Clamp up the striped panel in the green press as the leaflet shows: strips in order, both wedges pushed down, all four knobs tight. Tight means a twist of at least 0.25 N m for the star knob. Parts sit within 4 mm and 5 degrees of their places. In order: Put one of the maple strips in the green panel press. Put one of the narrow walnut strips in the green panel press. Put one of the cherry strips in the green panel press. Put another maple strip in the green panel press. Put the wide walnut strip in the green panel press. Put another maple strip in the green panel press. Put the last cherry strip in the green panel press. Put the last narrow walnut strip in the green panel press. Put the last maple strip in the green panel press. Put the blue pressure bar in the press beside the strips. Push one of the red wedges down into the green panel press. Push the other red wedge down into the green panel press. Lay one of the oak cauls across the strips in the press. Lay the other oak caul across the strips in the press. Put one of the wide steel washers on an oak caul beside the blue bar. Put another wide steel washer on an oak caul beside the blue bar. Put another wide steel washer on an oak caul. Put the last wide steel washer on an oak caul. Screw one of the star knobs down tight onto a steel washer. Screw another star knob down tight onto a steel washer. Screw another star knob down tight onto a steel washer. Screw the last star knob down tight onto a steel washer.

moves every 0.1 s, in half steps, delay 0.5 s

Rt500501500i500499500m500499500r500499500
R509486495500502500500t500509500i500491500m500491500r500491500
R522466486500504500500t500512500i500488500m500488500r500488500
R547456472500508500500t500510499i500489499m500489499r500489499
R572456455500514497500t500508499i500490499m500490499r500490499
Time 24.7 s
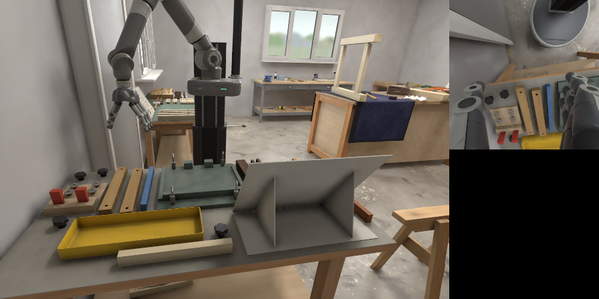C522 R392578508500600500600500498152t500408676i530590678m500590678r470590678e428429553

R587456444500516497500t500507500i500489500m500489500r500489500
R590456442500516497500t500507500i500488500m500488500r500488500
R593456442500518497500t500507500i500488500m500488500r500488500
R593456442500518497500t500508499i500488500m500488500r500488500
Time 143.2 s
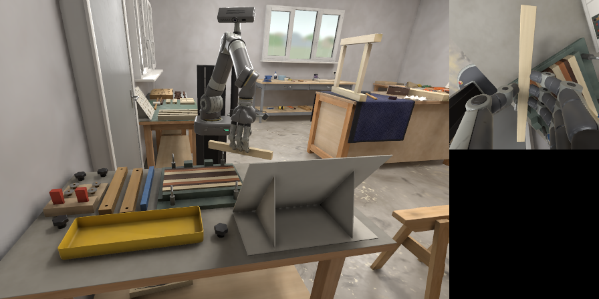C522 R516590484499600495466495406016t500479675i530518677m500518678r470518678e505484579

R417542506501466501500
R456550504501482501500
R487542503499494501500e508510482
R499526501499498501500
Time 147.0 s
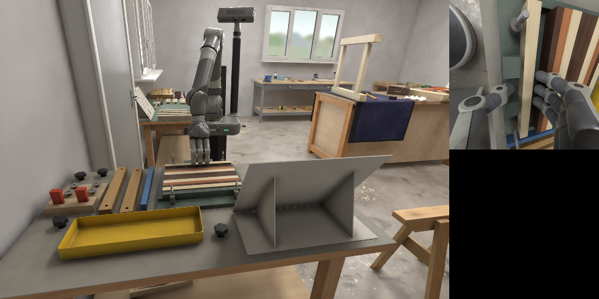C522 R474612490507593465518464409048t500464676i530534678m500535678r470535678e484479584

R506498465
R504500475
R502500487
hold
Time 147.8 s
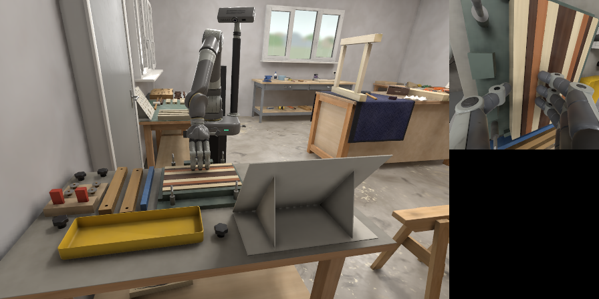C522 R476612477507592463518462409051t500462676i530535678m500535678r470535678e485483576

R495466497529494506500t500502500i500499500m500499500r500499500
R485462489538486509500t500511498i500498499m500498499r500498499e501520462
R464472481529470509500t500504500i500496500m500496500r500496500e479524452
R442488474515454505500t500510500i500495500m500495500r500495500
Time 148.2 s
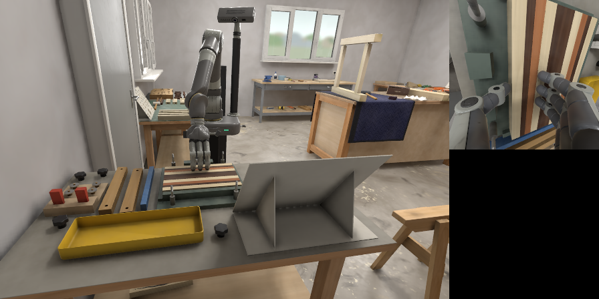C522 R477610478507594466519465408046t500461676i530531678m500531678r470531678e486482576

R432498469508442503500t500504500i500496500m500496500r500496500
R430500466504438502500t500505500
R428500465501436501500t500503500m500498500r500498500
R427500466501436501500t500512496i500494498m500493498r500494498
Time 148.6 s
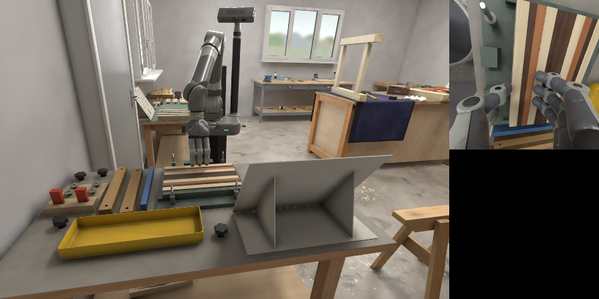C522 R473604476504599486532486406036t500467676i530527678m500527678r470527678e486486569

R428500467501436501500t500503500i500499500m500499500r500499500
R430500466500436503500t500505499i500498500m500498500r500497500
R427500466500436503500t500497502i500502501m500503501r500502501
R430500466501436504500t500498501
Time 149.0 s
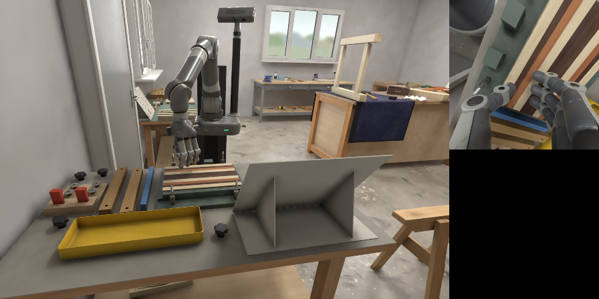C522 R455604468507600494576490435026t500473676i530523678m500522678r470523678e476492559

R433502466498438504500
R439502471498444504500
R457506482500462503500r500501500
R477512489499480501500
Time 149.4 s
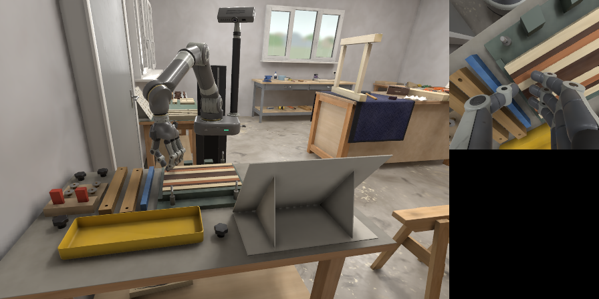C522 R441604461508600498596492474020t500478675i530521677m500520678r470520678e465501551

R490510495499488501500
R493506498
hold
R500500500500500500500
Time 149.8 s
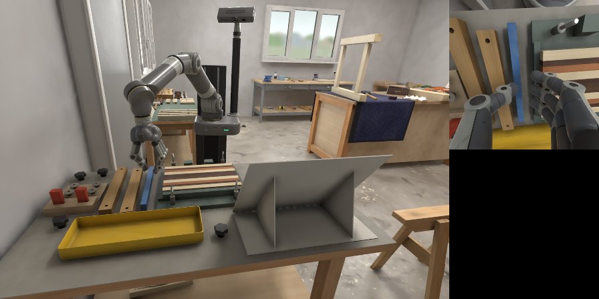C522 R428604455506600501599494514023t500476676i530522678m500522678r470522678e456511544

hold
hold
hold
hold
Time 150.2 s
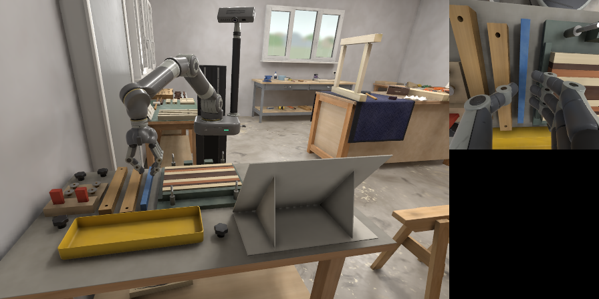C522 R426606454505600501598495519023t500476676i530522678m500522678r470522678e455512544

R500522500
R500544500
R500550500
R500540500
R501526501
R503518500
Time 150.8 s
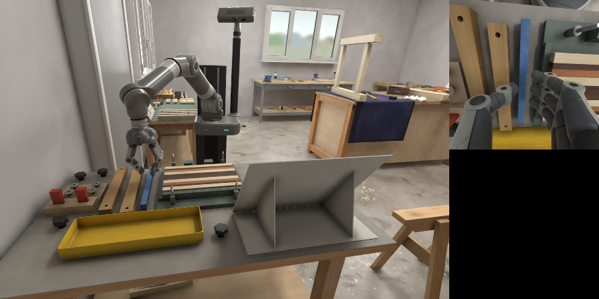C522 R427608454505600501598495519023t500476676i530522678m500522678r470522678e455513543

R501514499
R500512500
hold
Rt500498501
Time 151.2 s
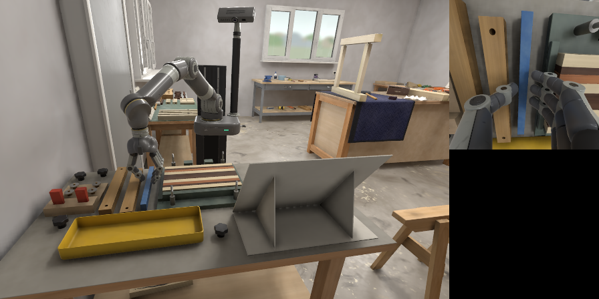C522 R427617454505600501598495519023t500476676i530522678m500522678r470522678e454515541

hold
hold
Rt500504500i500496500m500495500r500495500
Rt500505500
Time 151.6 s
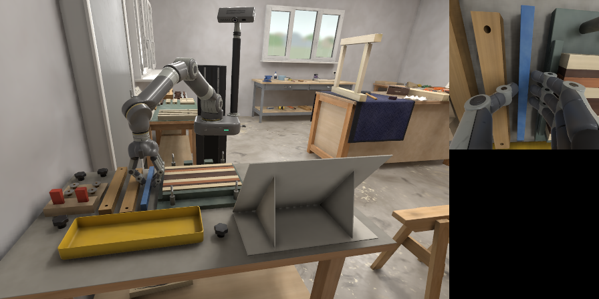C522 R427619454505600501598495519022t500477675i530522678m500522678r470522678e454516541

Rt500505500i500496500m500495500r500495500
Rt500501500i500501500m500499500r500499500
Rt500509496i500496498m500495498r500495498
Rt500519492i500491497m500490496r500490496
Rt500523489i500489496m500487495r500488495
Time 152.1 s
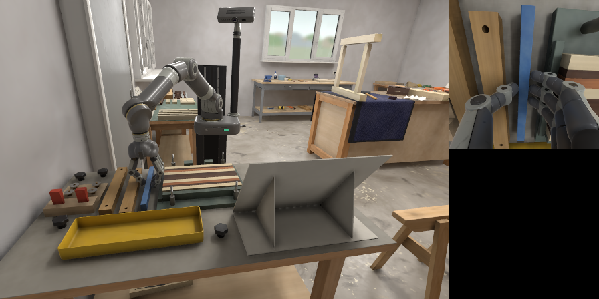C522 R427619454505600501598495519017t500479676i530519678m500519679r470519678e454516541

Ri500489496
Rt500522490i500488496m500487495r500487495
Rt500523490m500486495
hold
R500484500t500524489i500487496r500486495
R500456500m500485495
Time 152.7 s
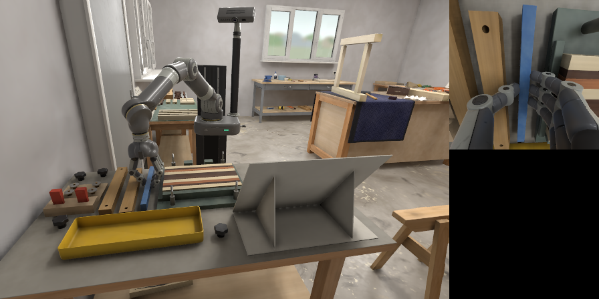C522 R427619454505600501598495519014t500481675i530518677m500518678r470518678e454516541

R500422500
R501398501m500485494
R512394508500510500500
R533404522501530499500
R554430537500548497500
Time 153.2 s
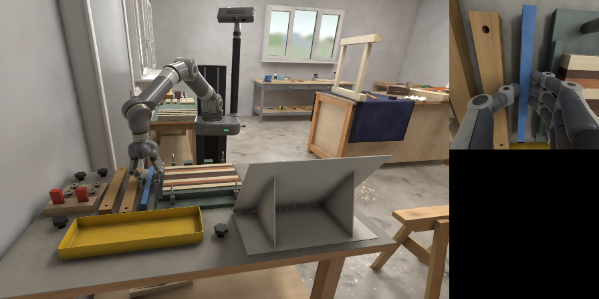C522 R427615454505600501598495519014t500481675i530518678m500518678r470518678e454515542

R571470547500560497500
R579496553500568497500
R582504553500570497500
R582502556499570496500
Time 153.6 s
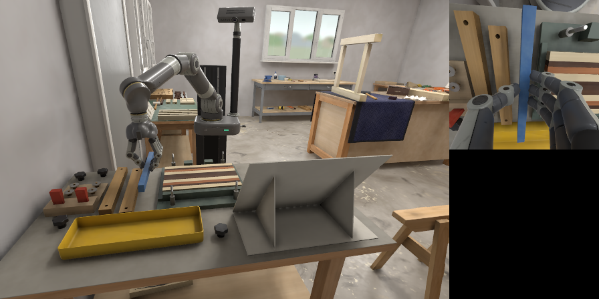C522 R429595455505600500599495513014t500481675i530518678m500518678r470518678e458506548

R580504554499570496500
R579504553500570497500
R581504551499568499500
R579508550499566499500
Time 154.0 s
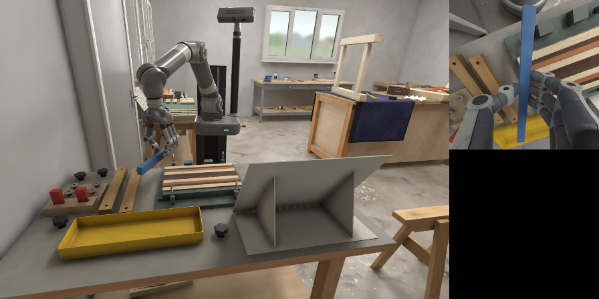C522 R447590467507600496591492459014t500481675i530518678m500518678r470518678e469492561

R574516550499564499500
R559526539499552499500
R534538523499530499500
R514540509499512499500
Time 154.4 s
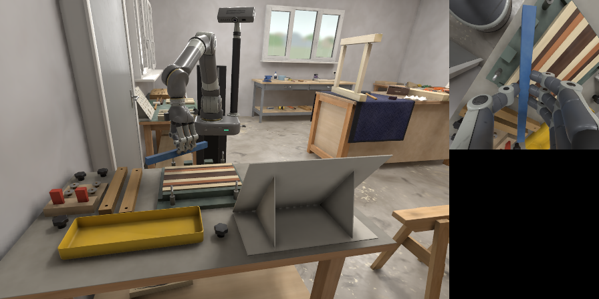C522 R465591479505599491557489418014t500481675i530518678m500518678r470518678e479483575

R504528502500504500500
R503510500500502500500
R501502501
hold
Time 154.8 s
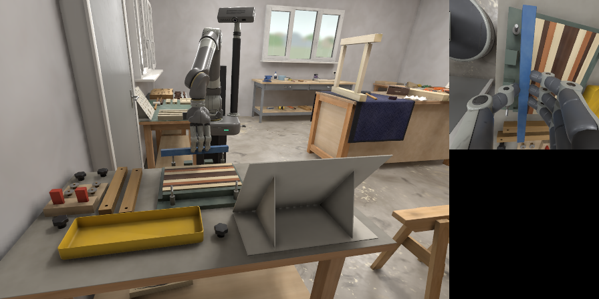C522 R477595487502599488524488404014t500481675i530518678m500518678r470518678e484480582

hold
hold
hold
R500500500
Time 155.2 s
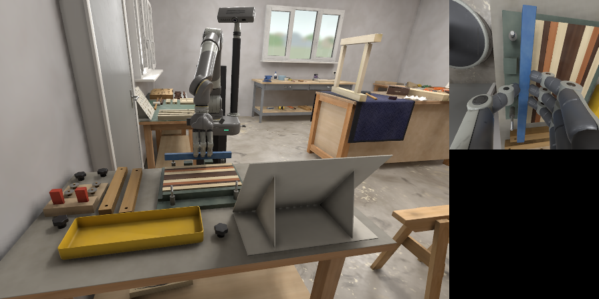C522 R479601488502599487520487403014t500481675i530518678m500518678r470518678e485480581

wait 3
R498508504489500499500
R498520507476500497500
R497524508472500496500
R497526508470498497500
R497526508470498497500
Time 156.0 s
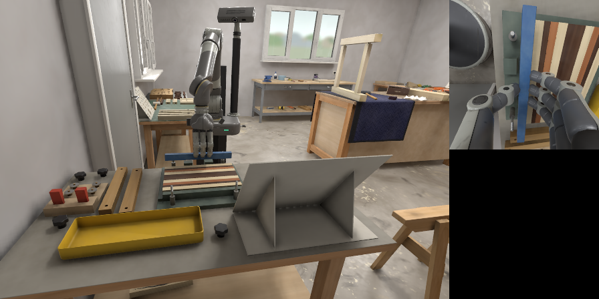C522 R478601488502599487520487403014t500481675i530518678m500518678r470518678e485480580

R497522508473500497500
R497522505483500499500
R499522501
R503514500
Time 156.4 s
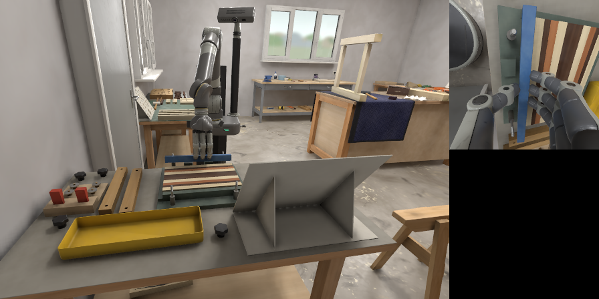C522 R478606489504595468520468407014t500481675i530518678m500518678r470518678e483478587

R505504503
hold
R503500500
hold
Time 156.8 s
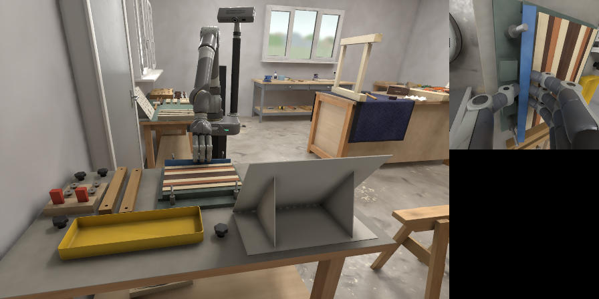C522 R478611490505590456520456412014t500481675i530518678m500518678r470518678e480478588

hold
Rt500518492i500490496m500489495r500490496
Rt500506498i500496499m500496499r500497499
Rt500499500i500501500m500501500r500501500
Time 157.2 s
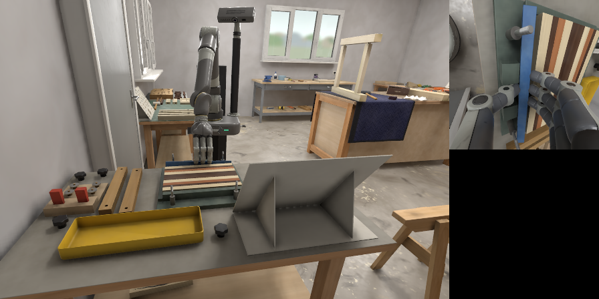C522 R478612490506590456520456412014t500481675i530518678m500518678r470518678e480478588

R500500500t500498500i500502500m500502500r500502500
Rt500498500i500504500m500503500r500503500
Rm500503500r500503500
Rt500499499m500503500
Rm500503500
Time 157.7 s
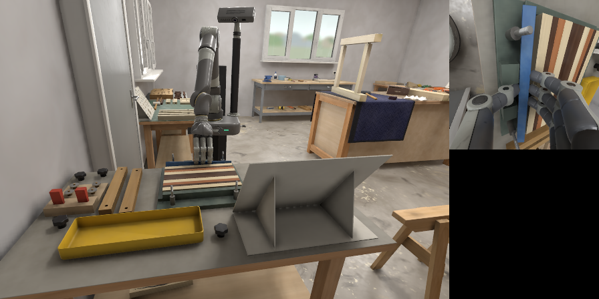C522 R478612490506590457520456412016t500479676i530518678m500518678r470518678e480478587

Ri500503501
Rt500499500i500504501m500503501
hold
Ri500504501
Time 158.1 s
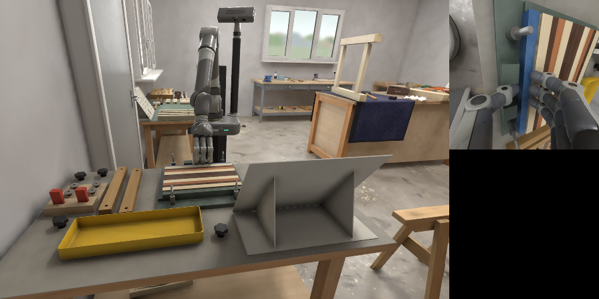C522 R478612490506590456520456412020t500477675i530520677m500520678r470521678e480478588

Ri500504501m500503501
Rt500494500i500509501m500509501r500505500
R495502497496500496500t500491501i500512501m500511501r500506500
R485504495491500492500t500490501i500513501m500512501r500506500
R479506492489502494500i500506501m500503500r500503500
R484502485490502495500t500499500i500498500m500498499e475504493
R491500481t500502500e485504489
R498500483m500498500e492504491
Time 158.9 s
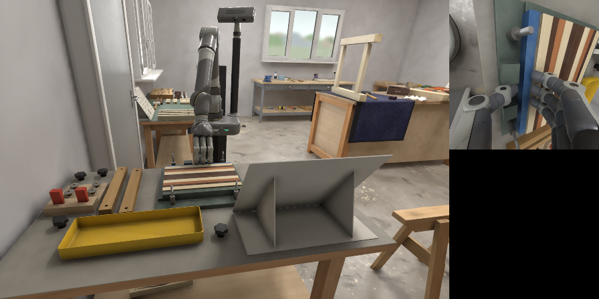C522 R478612490508589454519454413035t500471675i530529678m500529678r470526678e479478588

R500500492i500498500e498502494
Re499500499
R501498499
hold
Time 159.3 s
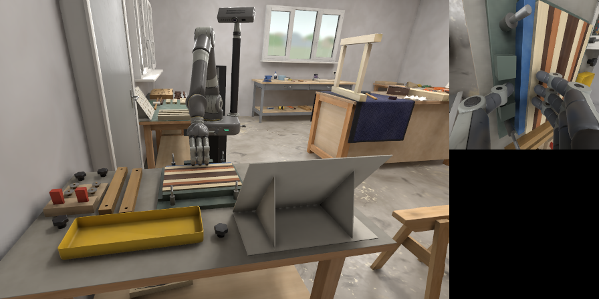C522 R475613486510586450517449416038t500468676i530530678m500529678r470528678e473479586

hold
R500500500
hold
hold
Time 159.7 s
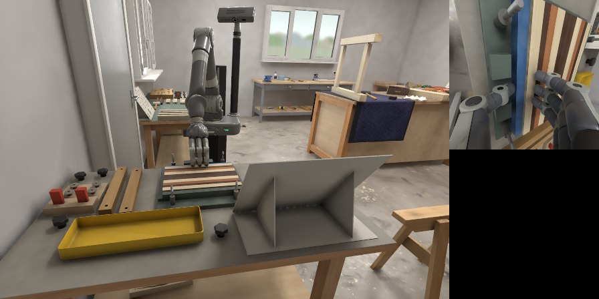C522 R475613485510586450517449416037t500469676i530528678m500529678r470528678e473479585

hold
hold
R498498504t500497500i500503500m500503500r500503500
R498494507
Rm500502500r500503500
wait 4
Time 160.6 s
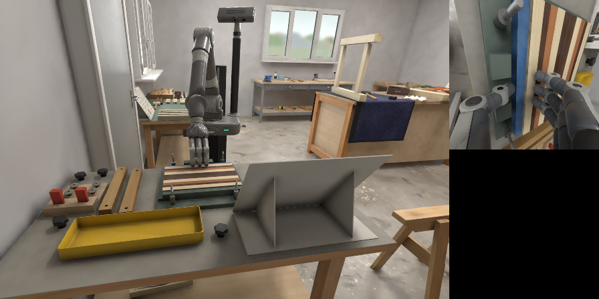C522 R475612486510586450517449416040t500467676i530530678m500531678r470530678e473479586

R500494500
R500482500e501482501
R501470501e499468499
R500460500e500460500
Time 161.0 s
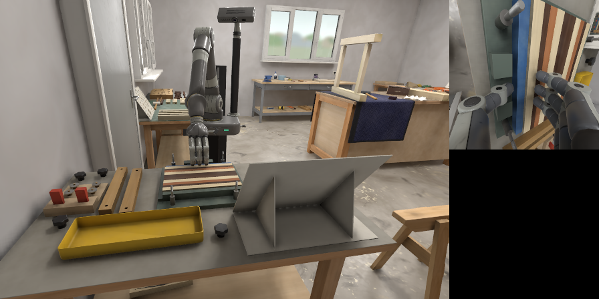C522 R475612486510586450517449416042t500466676i530531678m500531678r470532678e473478586

R500452500e505458506
R500450500e507456507
R500456500e503458503
R500460500e500460500
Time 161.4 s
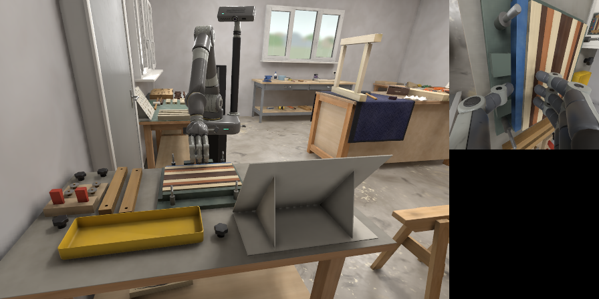C522 R475608486510586450517449416042t500466676i530531678m500531678r470532678e473475587

R500460500e500460500
R500460500e500460500
R500464500e499462499
R500462500e500462500
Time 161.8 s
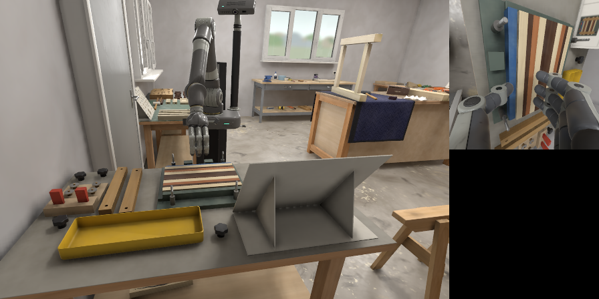C522 R475596486510586450517449416042t500466676i530531678m500531678r470532678e474465588

R500460500e501460501
R500460500e500460500
R500464500e497462497
R500464500e499462499
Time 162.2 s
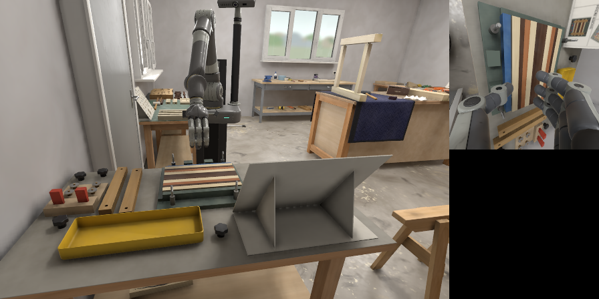C522 R475589486510586450517449416042t500466676i530531678m500531678r470532678e474456588

R500462500e500462500
R500460500e500462500
R500464500e497462497
R500474500e492464491
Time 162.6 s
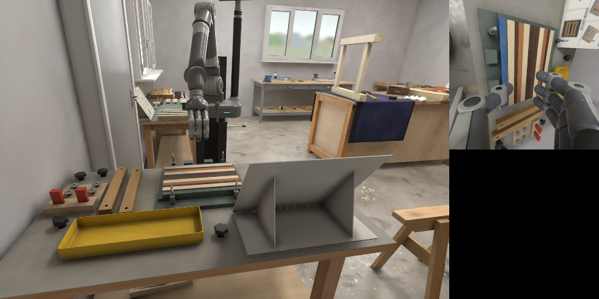C522 R475579486510586450517449416042t500466676i530531678m500531678r470532678e474448588

R500486500e492476491
Re497492497
hold
hold
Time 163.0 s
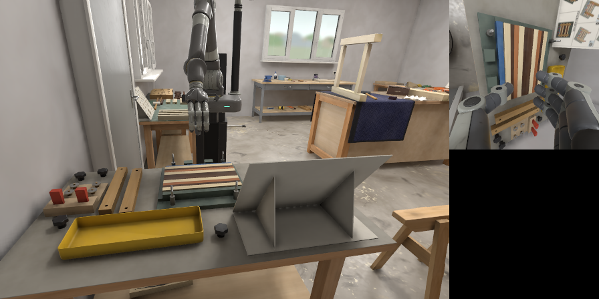C522 R475571486510586450517449416042t500466676i530531678m500531678r470532678e474439588

hold
hold
R503498497504500499500
R503498497511500501500
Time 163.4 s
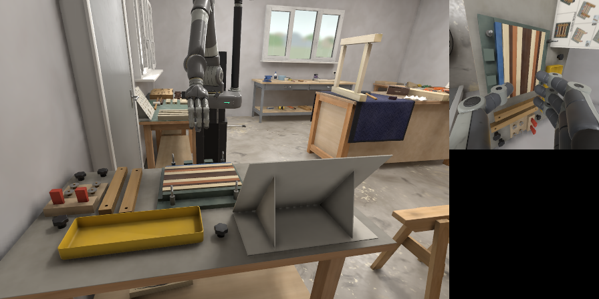C522 R475570486510586450517449416042t500466676i530531678m500531678r470532678e473436586

R503500497514500504500
R503500497514502504500
R500500497514502504500
R500500497514500504500
R513502491521504503500
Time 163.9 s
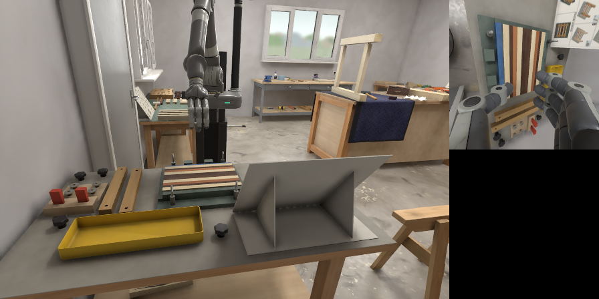C522 R475570486510588453517452414042t500466676i530531678m500531678r470532678e476436585

R537508481531510505500e533522449
R553514472537514505500
R569520463530522503500
R586524458515526502500
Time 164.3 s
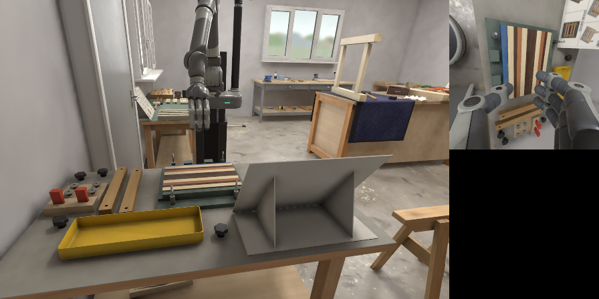C522 R476570486507593463518462409042t500466676i530531678m500531678r470532678e481437582

R597526456507528502500
R600526456503530500500
R600528453501530499500
R598528453501528499500
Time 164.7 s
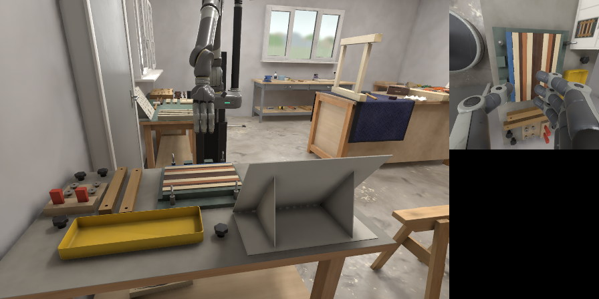C522 R486573480502599485507485401042t500466676i530531678m500531678r470532678e489444569

R597528456501528499500
R597528456501528499500
R599528455501530499500
R599528455499530499500
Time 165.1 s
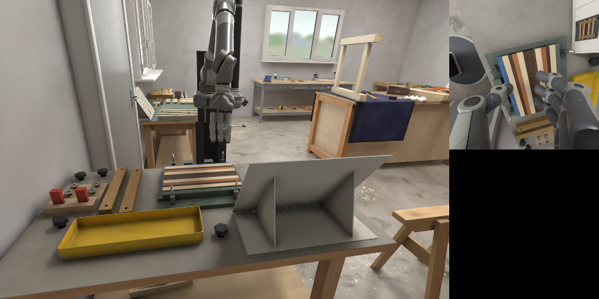C522 R508579471498599490484490402042t500466676i530531678m500531678r470532678e504454559

R589524458499526499500
R576520465500522497500
R549514477499514499500
hold
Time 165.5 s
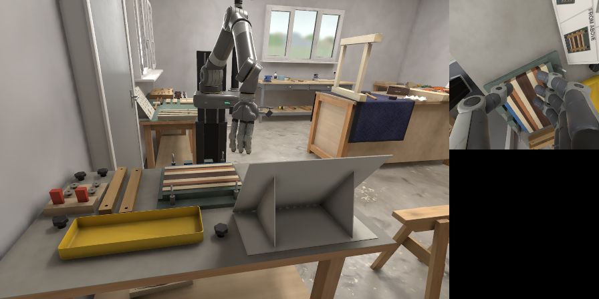C522 R528585462497600493465492407042t500466676i530531678m500531678r470532678e517468550

R500498500499500499500
hold
hold
B501500496
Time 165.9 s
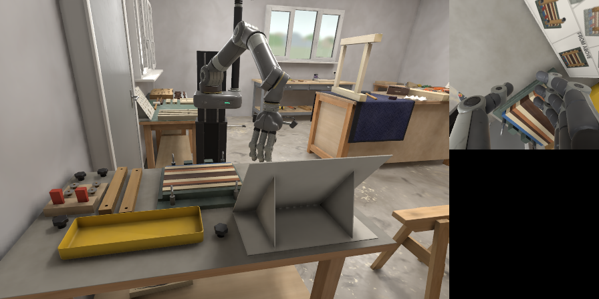C522 R547590453496600494447493416042t500466676i530531678m500531678r470532678e527481545

B505500488
B510500476
R496502496 B514500465
B518499456
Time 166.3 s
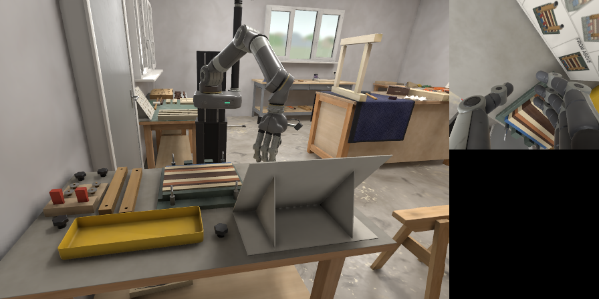C522 R547590453496600494447493416042t500466676i530531678m500531678r470532678e526481545

R497500500 B522499447
R496500498 B525499441
B527498434
R497500500 B529498428
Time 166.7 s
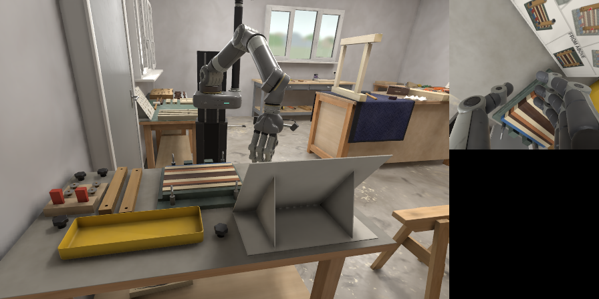C522 R535590445496600494441492420042t500466676i530531678m500531678r470532678e521481538

B530498426
B531498425
B531498424
B530498426
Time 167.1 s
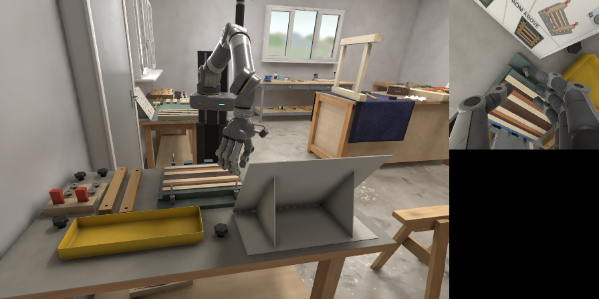C522 R505590429495600494429492430042t500466676i530531678m500531678r470532678e502481521

B529498430
B527498435
B524498442
B520498450
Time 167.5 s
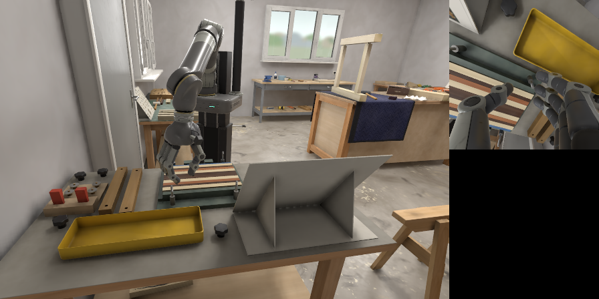C522 R450590415494600496413493451042t500466676i530531678m500531678r470532678e475481505

R503498500 B517499459
B513499470
R504500499 B509499479
B504499489
